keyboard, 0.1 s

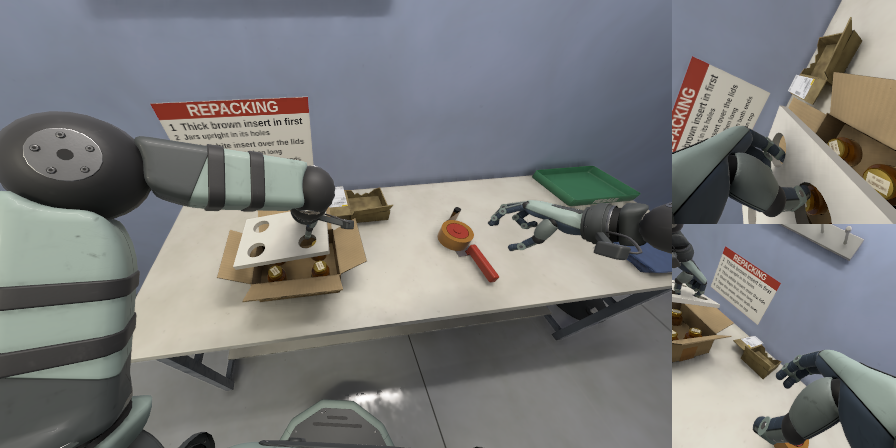R 348 347 306, -39 91 13, -29 -25 92, 46, tips 13 10 104, 20 69 105, 5 69 105, -8 34 55. L -74 431 396, -18 98 -2, 7 -1 -100, 19, tips 13 -18 104, 13 -61 105, 5 -38 52, -8 -36 47. Base. Head 2 46. Camera 647, 0 72 69, 100 0 0

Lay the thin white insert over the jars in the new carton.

L> d4 f8 w3 q1 j1 x15
